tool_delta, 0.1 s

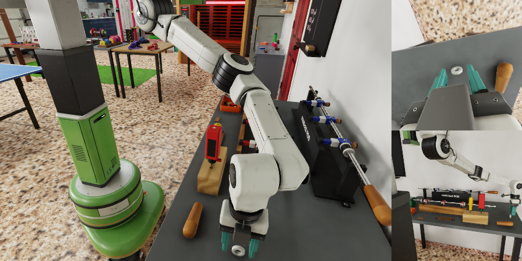R 103 491 302, 0 100 0, -97 0 26, 50. Base. Camera 1366, 0 50 86, 100 0 0

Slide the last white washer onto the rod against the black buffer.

R499498516 B500500500
